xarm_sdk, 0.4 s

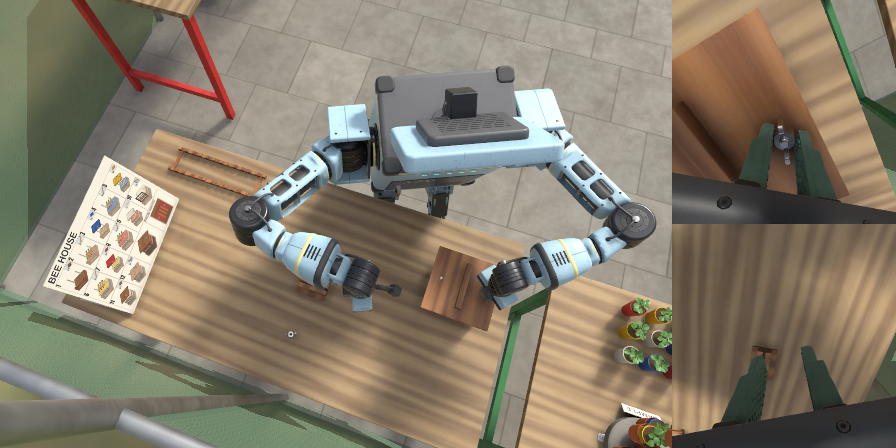R 419 -250 280, 0 0 -100, 100 0 0, 34. L 422 124 157, 0 -1 -100, 91 42 0, 21. Base. Camera 659 -291 1540, -34 -1 -94, 7 100 -3
right.set_servo_cartesian([419.1, -250.2, 279.6, -179.9, 0.0, 89.8])
right.set_gripper_position(260)
left.set_servo_cartesian([421.8, 124.0, 157.1, -179.9, 0.5, 114.9])
left.set_gripper_position(162)
base.move(0.0, 0.0, 0.0)

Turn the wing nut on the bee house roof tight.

right.set_servo_cartesian([419.3, -250.1, 279.7, -179.9, 0.0, 89.9])
left.set_servo_cartesian([421.7, 124.6, 157.0, -179.9, 0.5, 117.6])
left.set_gripper_position(340)
base.move(0.1, 0.0, 0.0)
